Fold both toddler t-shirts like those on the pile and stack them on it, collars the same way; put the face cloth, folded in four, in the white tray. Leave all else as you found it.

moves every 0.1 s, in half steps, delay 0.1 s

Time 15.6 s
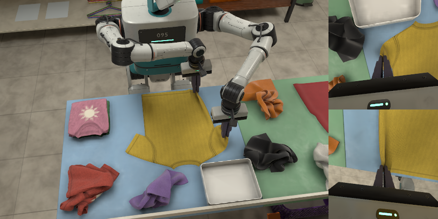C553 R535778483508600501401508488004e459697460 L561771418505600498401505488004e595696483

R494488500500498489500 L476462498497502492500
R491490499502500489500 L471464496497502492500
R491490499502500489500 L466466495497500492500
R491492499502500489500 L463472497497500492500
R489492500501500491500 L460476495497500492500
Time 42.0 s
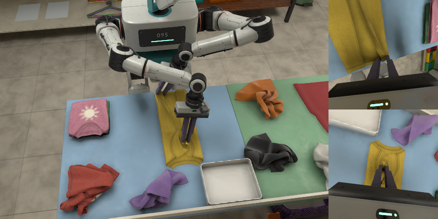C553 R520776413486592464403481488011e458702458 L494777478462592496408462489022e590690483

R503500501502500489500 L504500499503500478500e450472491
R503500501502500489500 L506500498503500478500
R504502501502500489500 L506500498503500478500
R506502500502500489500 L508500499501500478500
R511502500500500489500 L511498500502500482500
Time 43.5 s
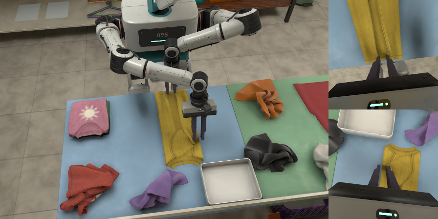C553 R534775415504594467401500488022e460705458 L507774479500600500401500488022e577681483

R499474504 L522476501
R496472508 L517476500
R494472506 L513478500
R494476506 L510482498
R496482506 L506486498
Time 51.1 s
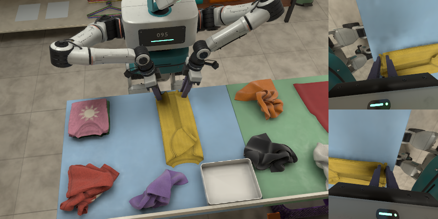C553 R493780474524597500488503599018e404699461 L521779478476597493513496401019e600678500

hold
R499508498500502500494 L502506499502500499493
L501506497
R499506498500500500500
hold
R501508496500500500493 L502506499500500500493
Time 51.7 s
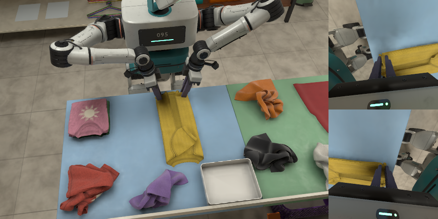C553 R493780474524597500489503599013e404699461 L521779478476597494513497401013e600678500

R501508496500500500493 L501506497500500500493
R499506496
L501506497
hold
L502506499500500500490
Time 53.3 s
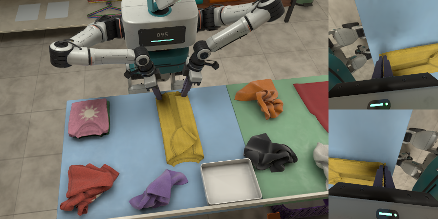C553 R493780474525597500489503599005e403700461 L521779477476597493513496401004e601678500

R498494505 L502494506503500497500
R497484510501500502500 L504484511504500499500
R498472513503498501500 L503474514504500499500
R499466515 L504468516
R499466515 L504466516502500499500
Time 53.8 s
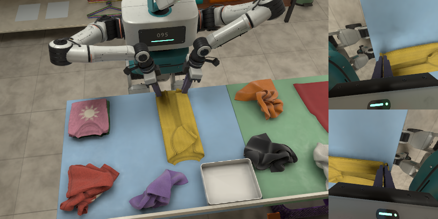C553 R492775476524597501488502599005e403698462 L521775480477597495513498401004e602678502

R499468515503500501500 L504466516503500501500
R498470513 L501470515
R499476509 L500476511
R498484507 L500484506502500499500
R499492504 L501492502
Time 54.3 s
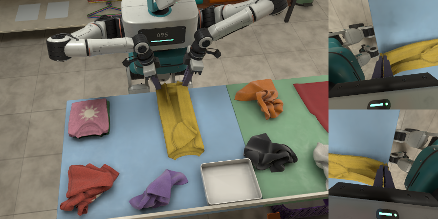C553 R492767479524597502488501599005e402694464 L522767484477597497513500401004e605676508

hold
hold
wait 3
R502492493 L502492493
R503482486502500499500 L503482486502500499500
R504474477 L504474477e501498504
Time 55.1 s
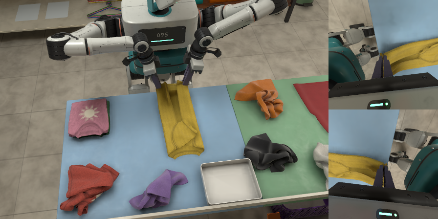C553 R492765479524597502488500599005e402693464 L522765483477597497513500401004e605677508

R504470469 L506470470e501498504
R505464462501500502500 L508466463503502501500e502500499
R508464457503498501500 L510464456
R509466454 L510466452
R507470450 L508468452
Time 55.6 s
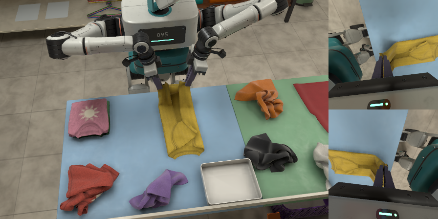C553 R494755467524597505487498599005e403692464 L525755471476597500512502401004e606677508

R509470448500500500500 L507470450502500499500
R511474447e516494496 L509474448
R510480445503500501500e519494495 L510480445
R510484445 L510484445500500500500
R509488443 L509488443502500499500
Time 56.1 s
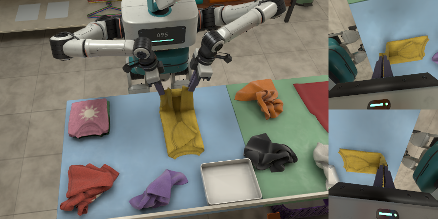C553 R496749454523597507487496599005e406692463 L527749459476597501511504401004e603678504

R510492441500500500500 L509492442e478502474
R510494441502500499500 L509494442500500500500e478502476
R511498443 L511498443500500500500e480506473
R511504443500500500500 L510504441500500500500
R509510442 L509510443500500500500
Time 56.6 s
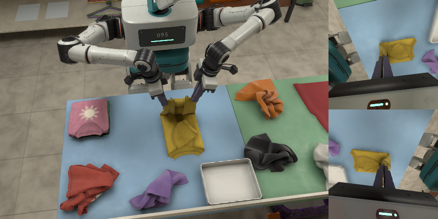C553 R499747438523597508486495599005e413693460 L530747443476597503511506401004e598679496

R509516442500500500500 L509516443500500500500
R509520443500500500500 L509520443502500499500
R510524445 L510524445
R509528450500500500500 L507528450500500500500
R508532452 L509532454
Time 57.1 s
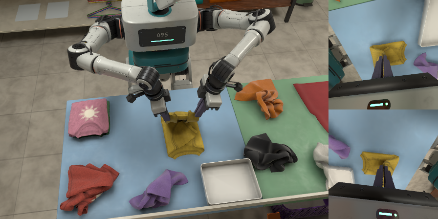C553 R502752423523597509486494599005e422698456 L532752427476597505511508401004e591685487

R509536454502500499500 L509536454500500500500
R508542457 L508542457e475524473
R506546459500500500500 L506546459500500500500
R508546463500500500500 L506546464500500500500
R509548467 L508548469502500499500
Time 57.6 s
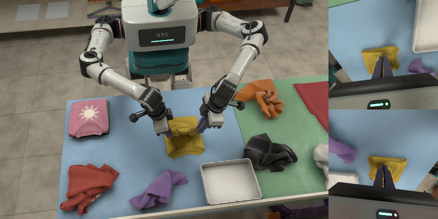C553 R504765410523597512486491599005e433706453 L534765415476597506510509401004e584694478

R508548474501500502500 L508546474
R505542479 L505542479500500500500
R505534485500500500500 L503534486
R502524489 L503526490500500500500
R502512495
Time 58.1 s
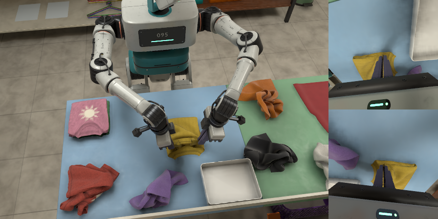C553 R506775405522597513486490598005e439712452 L536774410476597507510510401004e581701474

R501504497 L501504497
L500500500500500500500
hold
R500500500500500500508 L500500500500500500510
R499498503 L501498502500500500509
R498498505497500499521 L501496504498500501522
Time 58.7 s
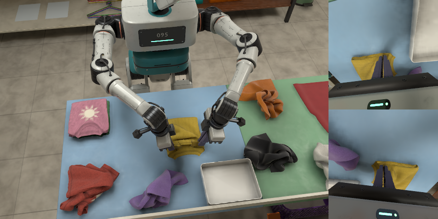C553 R506776405522597513486491599005e440713452 L536775410476597507510510401004e581702474

R498496505496500499500 L502496506496498499500
R498496505496502499500 L502498506496498499500
L499500504
hold
L500498500
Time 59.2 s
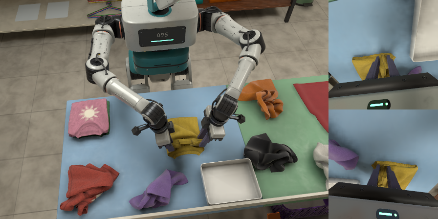C553 R505775406523597509487494599026e436712452 L536775411476597505511507401026e584700475

R501500502
hold
hold
hold
R501500502496500499504 L499502503496500499503
R501502504491502499510 L498504505491498499510
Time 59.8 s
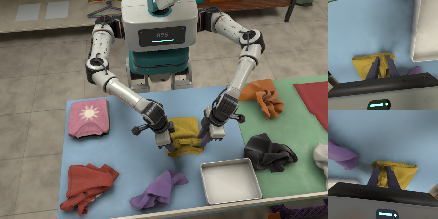C553 R505775406523597509487494599026e436712452 L536775411476597504511507401026e584700475

R499504504487504498500 L497504503487496498500
R501506502487504498512e468484505 L498506501484496497511
R502508495485504499500 L498508494485496499500
R504508488487504498495 L500508487487496498495
R503508480490502497500 L501506480489498500500e498492501
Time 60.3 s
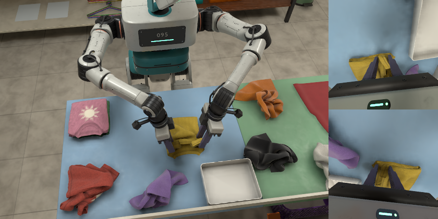C553 R506776406524597496490507599038e429709452 L536776411478597491514494401037e589697479

R502504476493500498490 L504502475494498500491
R501502474494502500500 L505500473496498499500
R503502473494502500495 L503502473496500499494
R503502473 L503500473493500498500
R503502473496500499494 L503500473493498498495
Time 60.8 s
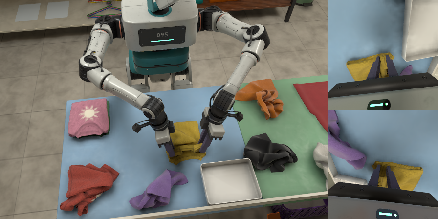C553 R506777399525596489491513599023e430709452 L536777404478596485515488402022e587697478

R503502473496502499500 L503502473496498499500
R503502473494502500497 L501502474496498499497
R504502471493502498500 L503502473494498500500
R502500471493502498500 L505498473494498500500
R503496480494500500500 L503496480496500499500
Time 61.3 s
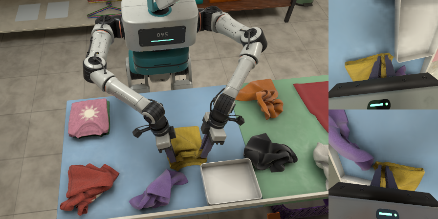C553 R507777391526595484493518598014e434711452 L537777396479596479517482403014e585699476

R502492489496500499500 L500492489496500499500
R499486496 L501488496
R496482499 L502482499
R494478502 L503478501
R493474505 L503474503
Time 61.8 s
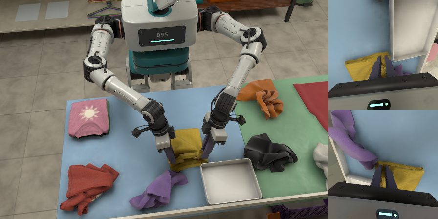C553 R507774390526595482493520598014e434710452 L538774395479595477517480403014e584698476

R493472505 L501472504
R491474505500500500503 L502474506
R492478507 L501478504
R494484506 L501484502
L501492502
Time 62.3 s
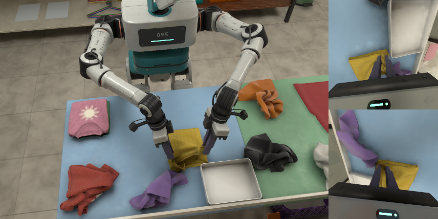C553 R505767391526595482493521598017e431706453 L538767395479595477517480403014e585695478

R500498500
hold
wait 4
L499500498499500498505
L501502496499500498511
L500502494
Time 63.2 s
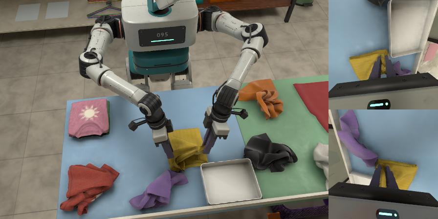C553 R505766391526595482493520598017e431705453 L538766396480595477517480403014e585694478

R501500502 L499502492501500502519
R501498502502500499500
R499498503503500501500 L499500496500500500507
R499498504503500501500 L499500496
R501496504503500501500 L499496498502500499500
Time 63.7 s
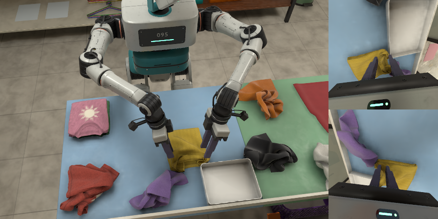C553 R505766392526595483493519598017e431705453 L538767394480595477517480403040e584695477

R503492508504498501500 L499482503504500501500
R505488513506498500500 L498470507507502502500
R504488516506498500500 L500468511509502501500
R504492516506498500500 L497478514509502501489
R502498518507500502500 L496492523506502500500
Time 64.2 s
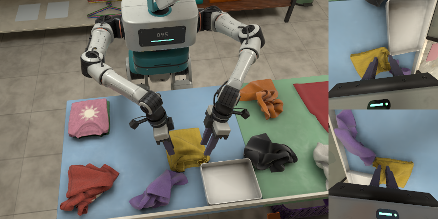C553 R506764395526596488491514599017e433704453 L538761396479596483516486402040e581694476

R503500520505500502500 L494502530506502500481
R506502521504498501500 L493508534506502500500
R502506518504498501495 L491512533504502501475e512490510
R502510516504498501500 L494516525504500501500
R503512514504500501492 L496520518504500501495
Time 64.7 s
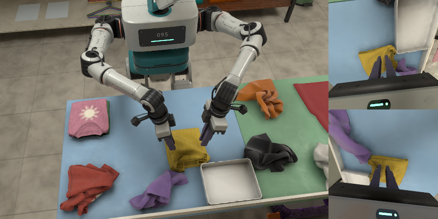C553 R507764400525597493490510599017e432704453 L536762403478597488514491401014e584693478

R503516509 L496524512
R503518508502500499500 L496524508503500501500
R499516504502498499500 L499520504
R499512503 L500516500
R501506502 L500508500
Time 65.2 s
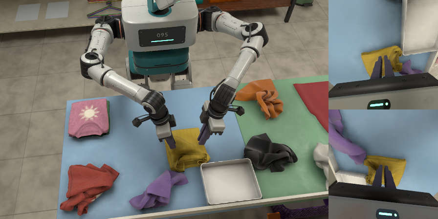C553 R507768402525597495490508599008e432706453 L535768406478597490514493401009e586694479

R500502500500500500503 L500502500500502500503
R500500500500500500503 L500500500500502500503
R502500499500500500503 L500500500500500500503
R502500499500500500503 L500500500500500500503
R500500500500500500497 L500500500500500500496
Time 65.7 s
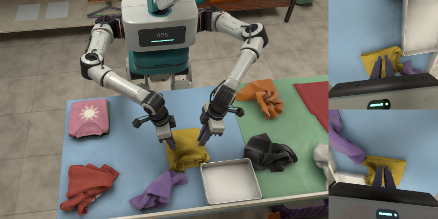C553 R507769403525597496489507599011e432707453 L535769406478597490514493401012e586695478

hold
hold
hold
hold
R500506500 L500508500
R502516499 L500516500501500502500
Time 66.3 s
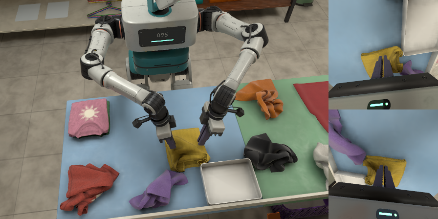C553 R507769403525597496489507599005e432707453 L535769406478597490514493401006e586695478

R504526499501500497500 L497526499499500504500
R504530501502500495500 L497532499499500504500
R502528499 L497528499
R502520499501500497500 L496520501499500503500
L498510501
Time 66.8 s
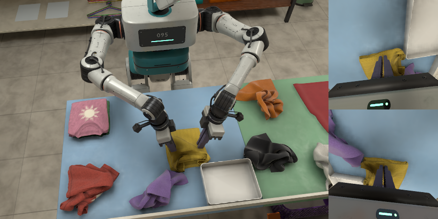C553 R508775402527596497490506599005e431711452 L535775406475596491514494401006e587698477

hold
R500500500
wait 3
R500502500 L500502500
L500504500
R502504499 L499506498
L497506499
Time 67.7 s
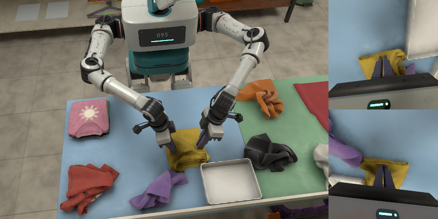C553 R508777402528596497490506599005e431711452 L534777406474596490514493401006e588699478

hold
hold
R500502500 L500504500
hold
R500504500 L500504500
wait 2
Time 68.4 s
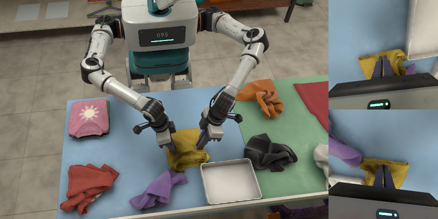C553 R508777402528596497490506599005e431712452 L534778406474596490514493401006e587699477

L500504500
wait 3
R501502502 L499504503
R500502511 L497504510
R498502518 L498504518
R497502522 L499504526
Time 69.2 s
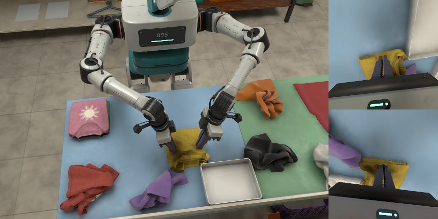C553 R508777405528596497490506599005e429711452 L534778408474596490514493401006e589699478

R499502526 L498504529
R498504529 L496504529
R496504525 L496506529
R498502524500500500500 L497506527
R499502520500500500513 L497506520502500499512
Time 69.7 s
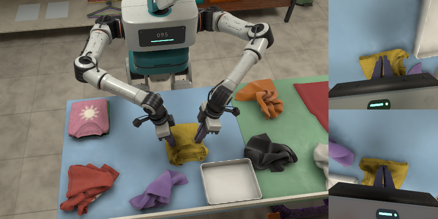C553 R507778411528596497490507599005e425710452 L533778414474596489514493401005e592697481

R498504511 L498506513
R499504504502500499525 L499506509503500501524
hold
L501506502
R500504500500500500500 L501506502
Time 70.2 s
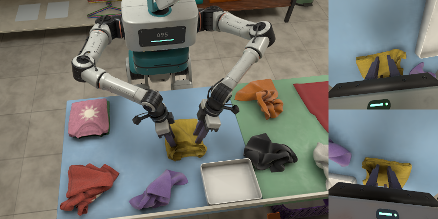C553 R507778413528596497490506599030e423710453 L532778416474596490514493401029e594696482

R500504500500500500512 L501506502502500499513
R499502498 L500506500
R501504496500500500513 L500506500500500500512
R501504496 L499506498
R501502496501500502512 L501506497502500499513
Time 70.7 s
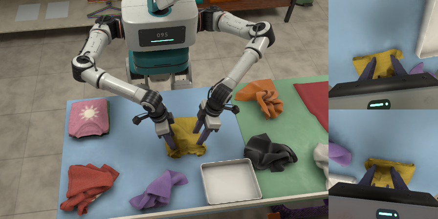C553 R507778413528596496490507599054e423710453 L533778416474596490515493401053e593696482

R500502494 L501506497
R502502495500500500512 L501506497500500500512
R502502495 L501506496
R502504495500500500512 L501506496499502498512
R502502493 L501504496
